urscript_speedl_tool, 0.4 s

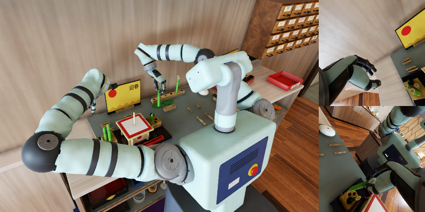R 27 547 817, 1 100 1, 73 0 -68, 7, tips 13 29 104, 20 48 105, 6 49 106. L -266 530 632, 0 100 0, 79 0 -61, 22, tips 13 -22 105, 20 -57 105, 5 -57 105. Base. Camera 1584, 3 62 78, 100 -5 0

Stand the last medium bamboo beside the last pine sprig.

speedl(in_tool([-0.046, 0.013, 0.139, 0.00, -0.01, 0.40]), a=5) # right
rq_move(255) # right
set_thumb([0.000, 0.000, 0.000]) # right
set_index([0.000, 0.000, 0.000]) # right
set_middle([0.000, 0.000, 0.000]) # right
speedl(in_tool([0.000, 0.000, 0.000, 0.00, 0.00, 0.00]), a=5) # left
rq_move(186) # left
set_thumb([0.000, 0.000, 0.000]) # left
set_index([0.000, 0.000, 0.000]) # left
set_middle([0.000, 0.000, 0.000]) # left
set_base([0.000, 0.000, 0.000])
